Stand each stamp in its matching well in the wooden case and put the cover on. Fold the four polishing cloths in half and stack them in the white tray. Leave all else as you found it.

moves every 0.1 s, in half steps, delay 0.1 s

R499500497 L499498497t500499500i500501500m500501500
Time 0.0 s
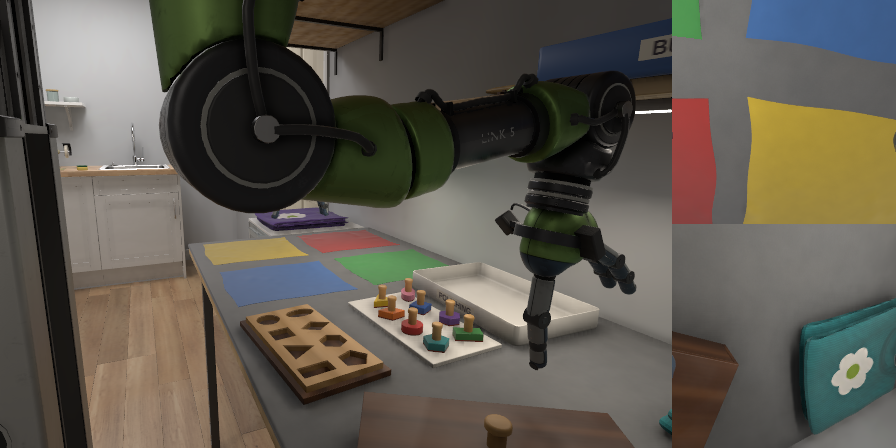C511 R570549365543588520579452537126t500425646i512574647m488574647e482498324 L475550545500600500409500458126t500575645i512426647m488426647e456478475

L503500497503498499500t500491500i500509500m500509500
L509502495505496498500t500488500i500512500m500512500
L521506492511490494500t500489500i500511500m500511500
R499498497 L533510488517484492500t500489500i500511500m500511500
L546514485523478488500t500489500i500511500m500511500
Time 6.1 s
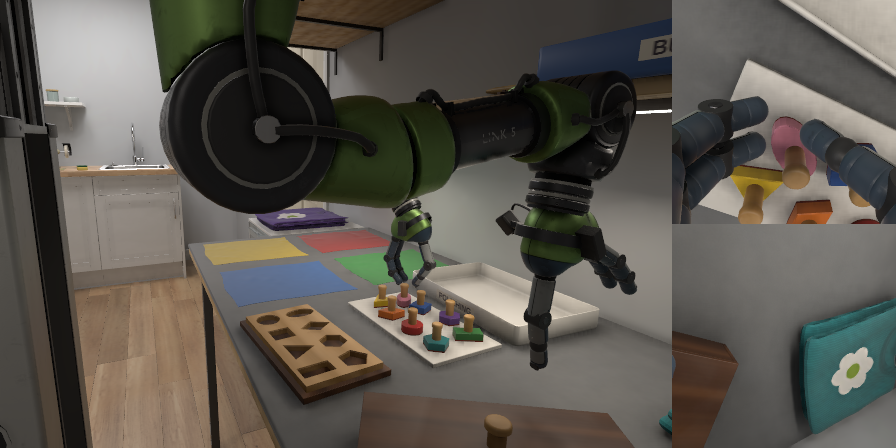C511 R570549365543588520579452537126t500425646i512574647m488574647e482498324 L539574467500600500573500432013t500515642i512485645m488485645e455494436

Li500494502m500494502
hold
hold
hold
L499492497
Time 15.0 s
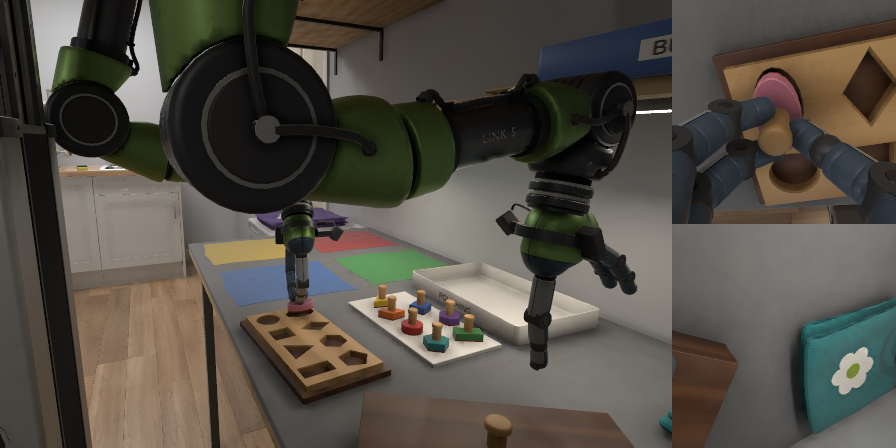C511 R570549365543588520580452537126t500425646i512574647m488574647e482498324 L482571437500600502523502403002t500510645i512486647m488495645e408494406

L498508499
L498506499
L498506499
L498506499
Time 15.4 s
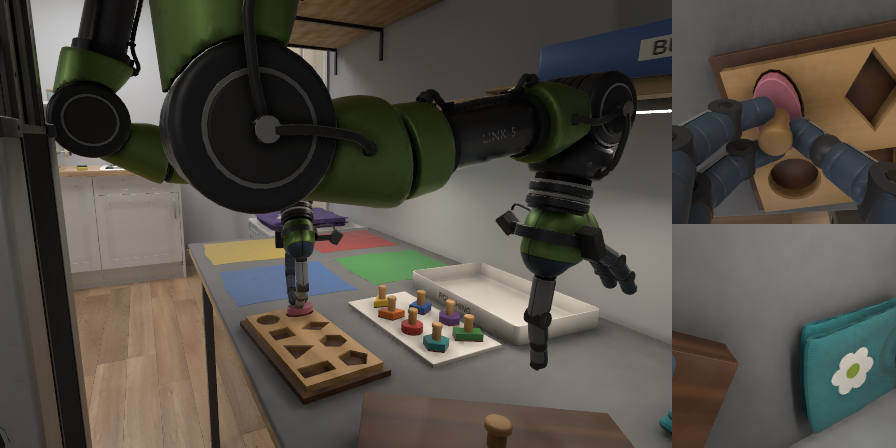C511 R570549365543588520579452537126t500425646i512574647m488574647e482498324 L482573437500600502523502403002t500510645i512486647m488495645e409494407

L498506499
L498506499
L498506499
hold
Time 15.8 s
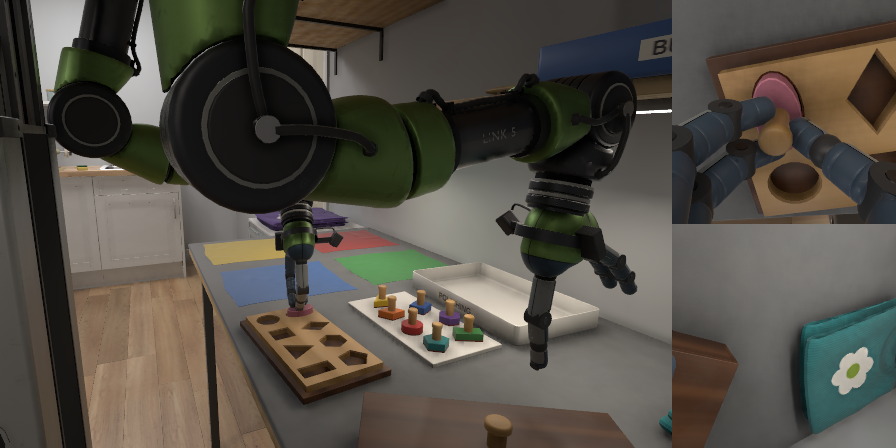C511 R570549365543588520580452537126t500425646i512574647m488574647e482498324 L482574437500600502523502403002t500510645i512486647m488495645e409494407

L498504499
hold
L498504499
L498504499
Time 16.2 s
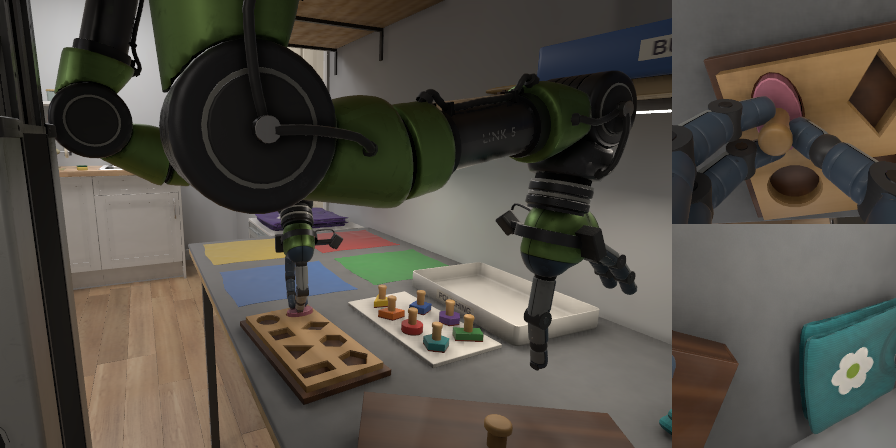C511 R570549365543588520579452537126t500425646i512574647m488574647e482498324 L482575437500600502523502403002t500510645i512486647m488495645e409494407

L498504499
hold
Lt500494498i500512495
L498500499t500493497i500513494m500500501
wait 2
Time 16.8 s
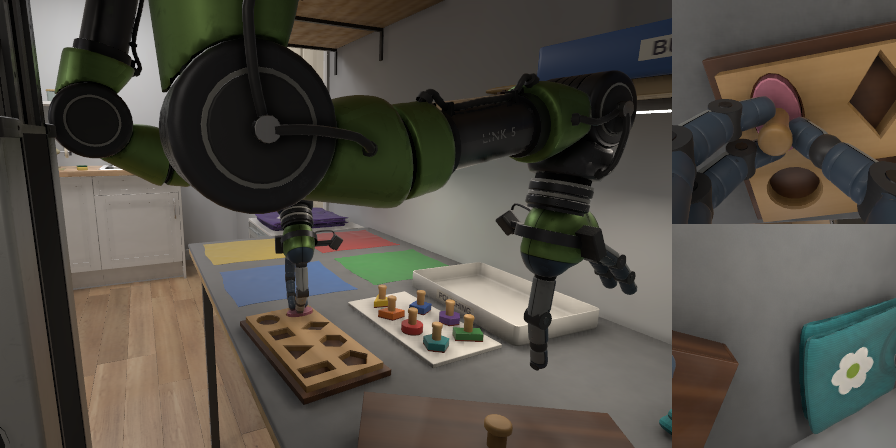C511 R570549365543588520579452537126t500425646i512574647m488574647e482498324 L482575437500600502523502403001t500509645i512487647m488495645e409494407

Lm500499500
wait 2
Lt500495498i500509497
Lt500499499i500502499m500500501
Lt500501500i500499500m500499500
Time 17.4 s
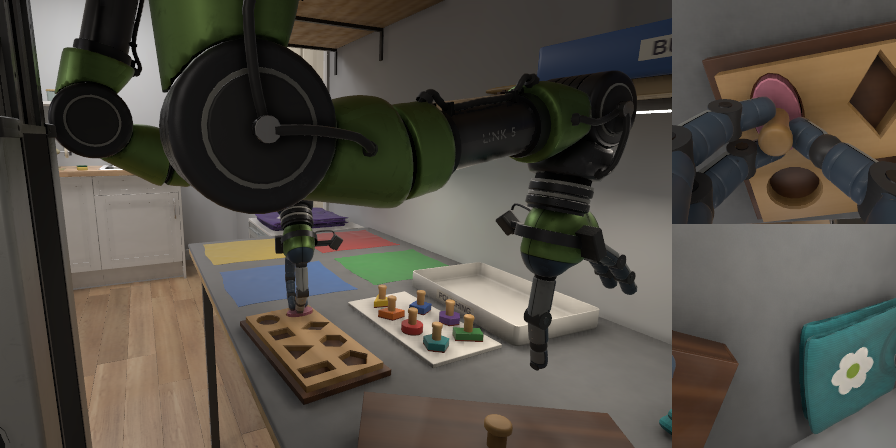C511 R570549365543588520580452537126t500425646i512574647m488574647e482498324 L482575437500600502523502403001t500509645i512487646m488495645e409494407

Lt500503500i500498500m500497500
Lt500504500i500497500m500496500
Lt500506500i500495500m500491501
Lt500511501i500487500m500482501
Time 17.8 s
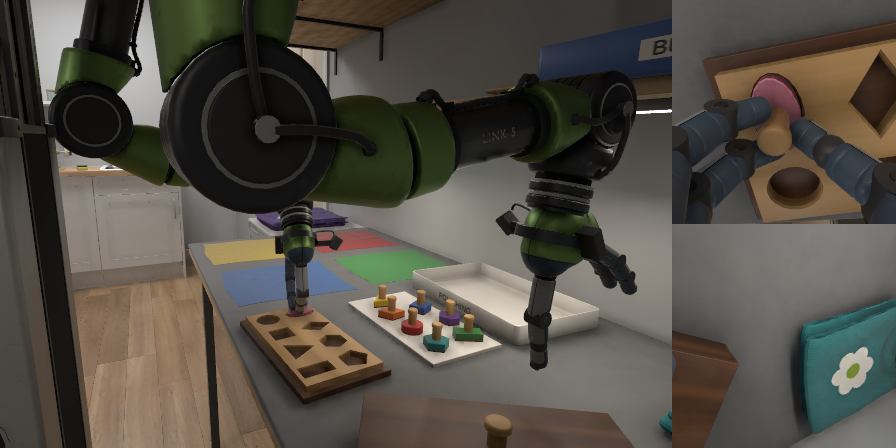C511 R570549365543588520579452537126t500425646i512574647m488574647e482498324 L482575437500600502523502403007t500513645i512484647m488493645e409494407

Lt500510501i500486500m500479501
Li500487499m500487500
Li500498500m500496500
Li500505500
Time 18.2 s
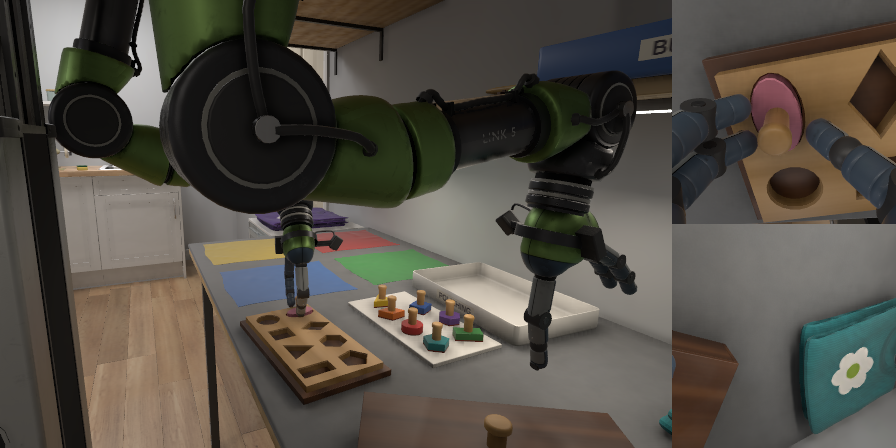C511 R570549365543588520580452537126t500425646i512574647m488574647e482498324 L482575437500600502523502403033t500523646i512470646m488475646e409494407

Li500507500m500502500
hold
Li500503500
hold
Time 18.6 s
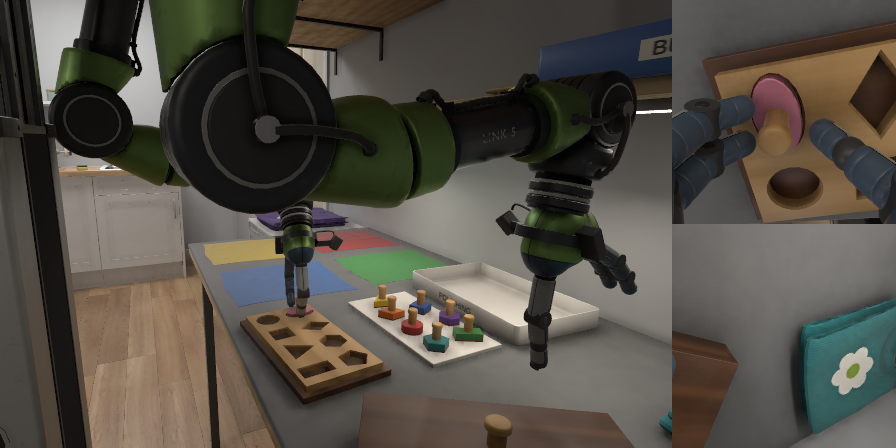C511 R570549365543588520579452537126t500425646i512574647m488574647e482498324 L482575437500600502523502403030t500523646i512477646m488477646e409494407

hold
L498488499
L498474499
L500450500
L505436504
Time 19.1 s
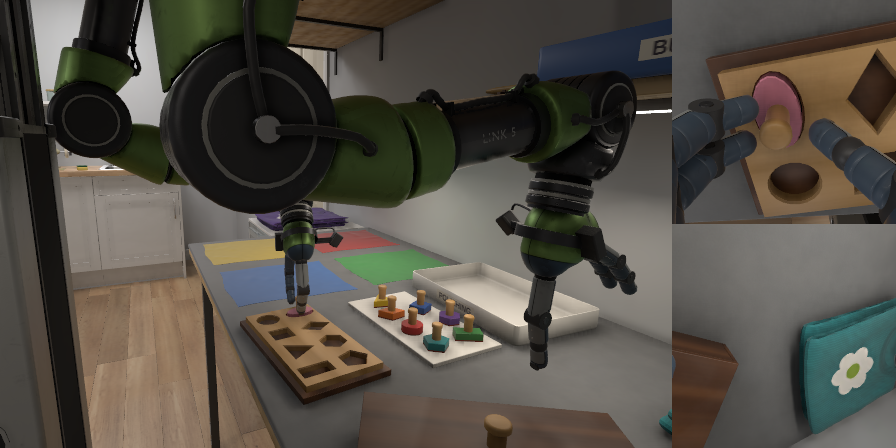C511 R570549365543588520580452537126t500425646i512574647m488574647e482498324 L482572437500600502523502403029t500523646i512477646m488477646e409494407

L525436513500504500500
L549450523500506500500
L573470533500510500500
L586486539499510502500
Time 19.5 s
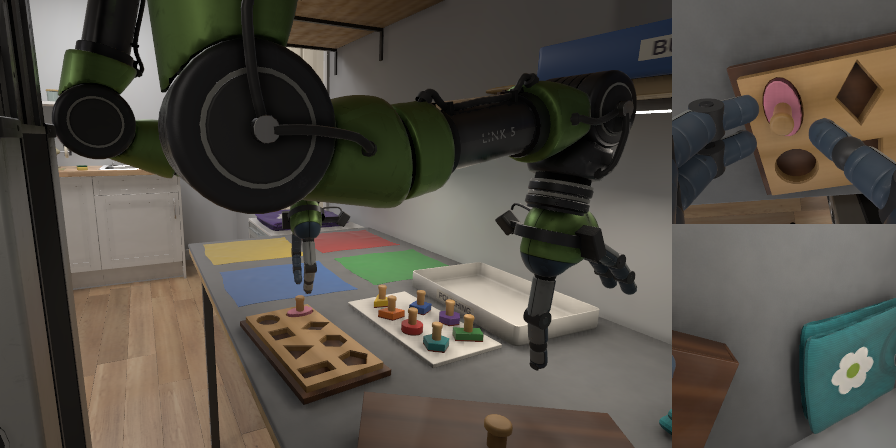C511 R570549365543588520579452537126t500425646i512574647m488574647e482498324 L488563440500600502521502402029t500523646i512477646m488477646e413495410

L589496540497512501500
L592498539497512501500
L590500538498512499500
L590498538500512500500
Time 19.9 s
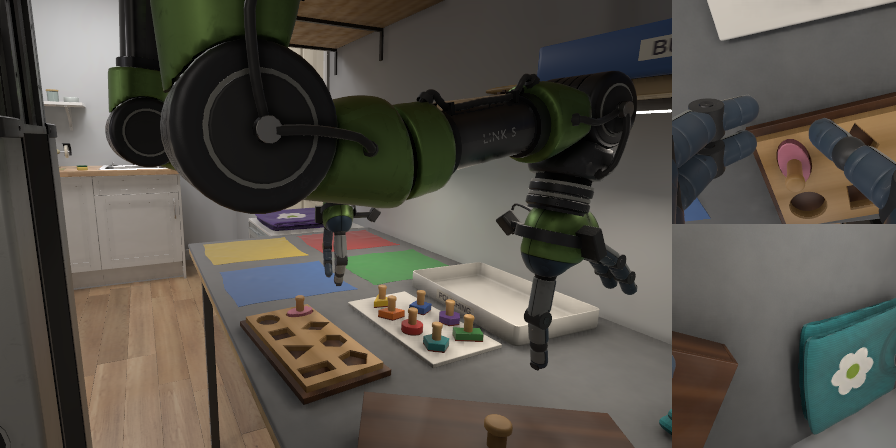C511 R570549365543588520580452537126t500425646i512574647m488574647e482498324 L503563447500600501514501401029t500523646i512477646m488477646e427498420

L589500540500512500500
L588502539500510500500
L578520535498510499500
L564540527
